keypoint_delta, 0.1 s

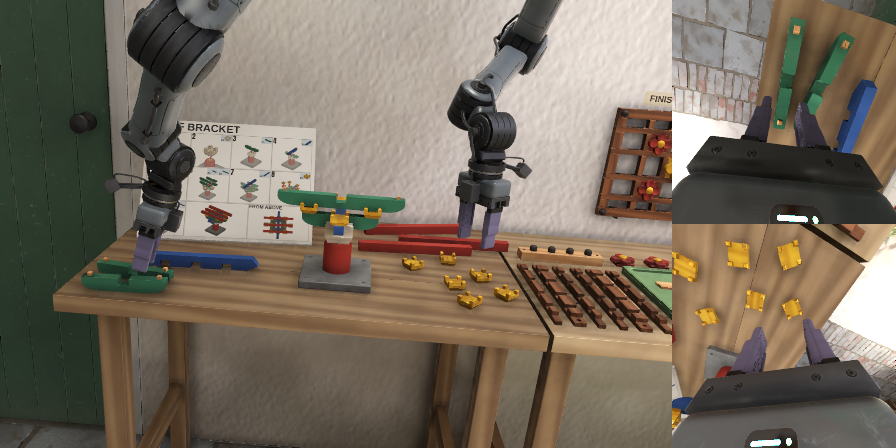R 301 366 1075, 0 100 0, 54 0 -84, 53. L -337 442 1030, -26 97 0, -1 0 100, 35. Base. Camera 508, 2 32 95, 100 -7 0

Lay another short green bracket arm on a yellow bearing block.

R500500500501499500501499500 L497515500500500499501500499 B500500500
